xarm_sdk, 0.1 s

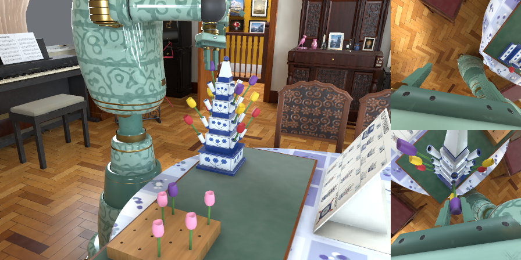R 334 -1 363, 7 -30 -95, -73 -66 16, 24. L 346 340 422, 0 0 -100, 1 -100 0, 110. Base. Camera 469 -1248 568, -14 93 -34, 99 16 1
right.set_servo_cartesian([334.3, -1.5, 363.4, 170.5, -15.6, -45.3])
right.set_gripper_position(183)
left.set_servo_cartesian([346.2, 340.4, 422.1, 179.9, 0.1, 0.5])
left.set_gripper_position(850)
base.move(0.0, 0.0, 0.0)

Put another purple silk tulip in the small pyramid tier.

right.set_servo_cartesian([337.7, -7.6, 352.0, 170.6, -15.5, -45.3])
right.set_gripper_position(152)
left.set_servo_cartesian([346.3, 340.2, 422.2, 180.0, 0.1, 0.5])
base.move(0.2, -0.1, 0.0)
